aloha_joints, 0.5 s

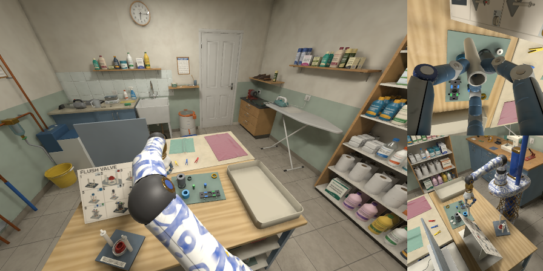R joints -54 45 -55 78 38 64 24, 604 202 1062, 20 2 -98, 88 -44 17, 17, tips 0 -17 146, 15 9 146, -14 8 146. Torso joints 575. Base. Camera 27 128 1624, 83 -22 -51, -25 -97 0
[-0.941, 0.783, -0.963, 1.358, 0.670, 1.125, 0.411, 0.12, 0.000, -0.017, 0.146, 0.015, 0.009, 0.146, -0.014, 0.008, 0.146, 0.575, 0.000, 0.000, 0.000]

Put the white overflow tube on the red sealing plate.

[-1.261, 0.748, -1.023, 1.507, 0.644, 1.065, 0.612, 0.02, 0.000, 0.005, 0.133, -0.011, -0.008, 0.126, 0.013, -0.008, 0.127, 0.576, 0.000, 0.000, 0.000]
